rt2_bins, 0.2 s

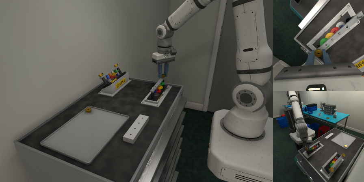R 448 -168 82, 0 0 -100, 64 76 0, 25. Base. Camera 207 726 457, 36 -81 -46, -92 -40 -2

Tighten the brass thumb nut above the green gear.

0 128 128 128 128 128 94 254 128 128 128
